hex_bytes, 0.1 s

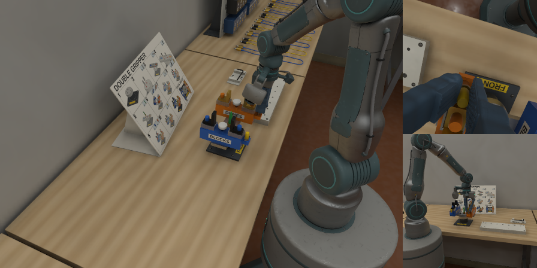R 227 685 894, 0 100 0, -40 0 -92, 11. Base. Camera 1695, 2 67 74, 100 -3 0

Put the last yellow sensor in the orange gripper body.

7FD7FC820800800800FF0800800800
